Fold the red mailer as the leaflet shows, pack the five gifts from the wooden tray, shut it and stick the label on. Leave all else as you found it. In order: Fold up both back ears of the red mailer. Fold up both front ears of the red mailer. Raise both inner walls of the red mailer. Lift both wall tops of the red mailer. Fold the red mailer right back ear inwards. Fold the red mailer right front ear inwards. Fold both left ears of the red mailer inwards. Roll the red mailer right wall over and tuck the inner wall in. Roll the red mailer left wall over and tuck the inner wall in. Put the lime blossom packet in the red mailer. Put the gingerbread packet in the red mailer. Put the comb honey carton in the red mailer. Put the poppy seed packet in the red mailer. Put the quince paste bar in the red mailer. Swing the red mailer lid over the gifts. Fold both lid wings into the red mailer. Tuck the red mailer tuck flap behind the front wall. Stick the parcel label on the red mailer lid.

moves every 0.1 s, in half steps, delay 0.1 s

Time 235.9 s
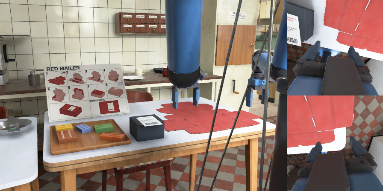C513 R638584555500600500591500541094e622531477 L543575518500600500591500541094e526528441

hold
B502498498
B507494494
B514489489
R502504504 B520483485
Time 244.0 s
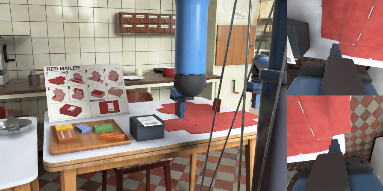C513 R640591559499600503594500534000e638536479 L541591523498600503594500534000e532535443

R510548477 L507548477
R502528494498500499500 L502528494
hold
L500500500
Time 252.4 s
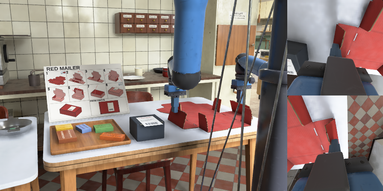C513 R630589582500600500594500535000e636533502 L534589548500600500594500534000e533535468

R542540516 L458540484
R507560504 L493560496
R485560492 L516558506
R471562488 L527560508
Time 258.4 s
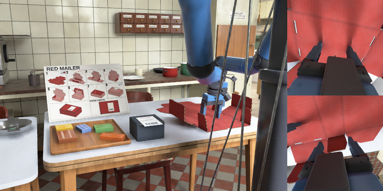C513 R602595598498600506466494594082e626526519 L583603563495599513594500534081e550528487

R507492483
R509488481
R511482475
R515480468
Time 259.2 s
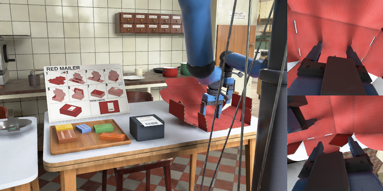C513 R606586587497600509466491593084e630531507 L583603563495599513594500534081e550527487

R523510446
R521516452
R517522459
R514524469
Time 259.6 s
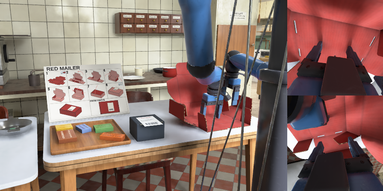C513 R610586576497600509466491593082e633534496 L583603563495599513594500534081e550528487

R509520481
R505514494496500499500
R498500511498500499500
R492486527500500500500
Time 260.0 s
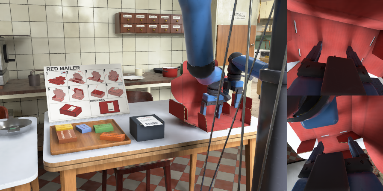C513 R612588572497600509466491594082e635535491 L583603563495599513594500534081e550528487

R485470538503500503500
R488458535509500505500
R506458490513500506500
R526466440516500506500
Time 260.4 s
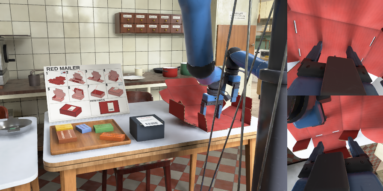C513 R610580578495599514466485593082e633534495 L583603563495599513594500534081e550528487

R536482414512500505500
R537494407506500502500
R537500407
R534506413500500500500
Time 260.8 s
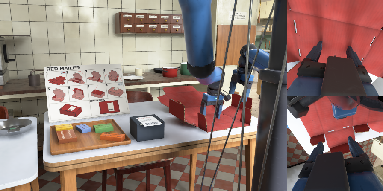C513 R617576559492597522466477591082e639536473 L583603563495599513594500534081e550528487

R527520433497500500500
R520530456494500498500
R512522481
R503510497
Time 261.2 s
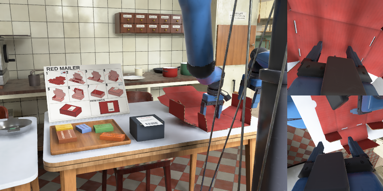C513 R621579545493598521466478592082e643533457 L583603563495599513594500534081e550528487

hold
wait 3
R500502506
R502502507
hold
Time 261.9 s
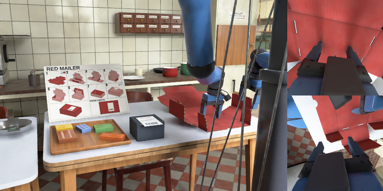C513 R622581545493598520466479592082e643533456 L583603563495599513594500534081e550528487

hold
hold
R500530506494500498500
R501556508490502496500
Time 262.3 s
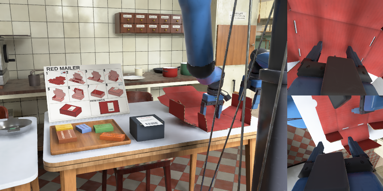C513 R622581545493598519466479592082e643533456 L583603563495599513594500534081e550528487

R499560510490502496500
R499550510494500498500
R497524516
R494502522
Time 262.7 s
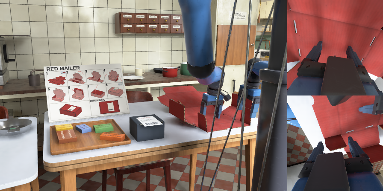C513 R622593547496599513466486593082e642534461 L583603563495599513594500534081e550528487

R494488522
R494482522
R491476529
R487472539
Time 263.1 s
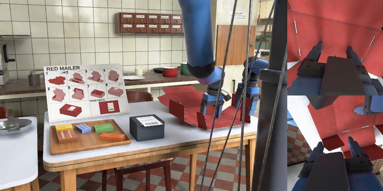C513 R620590550496599513467486593083e641534465 L583603563495599513594500534081e550528487

R483474549
R480480557
R477488557505500504500 L498522496
R475494555509500505500
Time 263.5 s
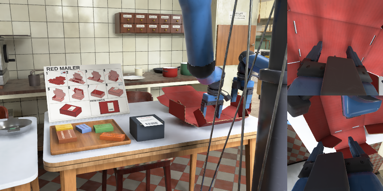C513 R617584559496599513467487593083e639536474 L584603564495599514594500535082e551527487

R478502552517500507500
R480508547522500509500
R487512536523500510500
R491514529523500510500
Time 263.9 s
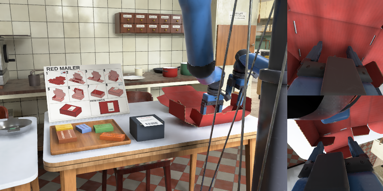C513 R613582569492597524467475591082e638536479 L584603564495599513594500535082e551527487

R495520517519500509500
R498526509513500506500 L498516496
L495490496
L490458496499506502500
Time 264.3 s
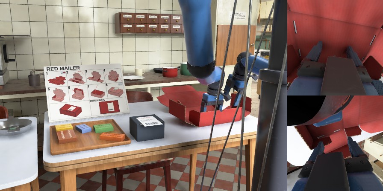C513 R611583573488593535469463587079e639536476 L583603563495599513594500535082e551527487

L482426503499524502500
L472418505496544505500
R504522490 L464428508496558507500
L460442510496564507500
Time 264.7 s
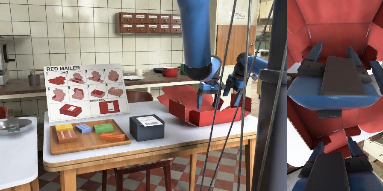C513 R611583573488593536469462587079e639536476 L578588564496599513599503511082e548529484

L457456513493568508500
L456466517493568508500
L452476519495566506500
L447486520495566506500
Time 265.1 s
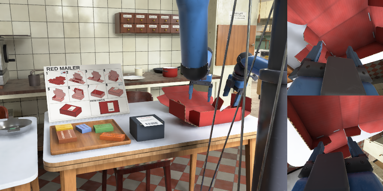C513 R611583573488593536469462587079e639536475 L568579567497599511592507460082e544529485

L446496522493568505500
L445502523493568505500
L441506525493566505500
L442510524493562505500
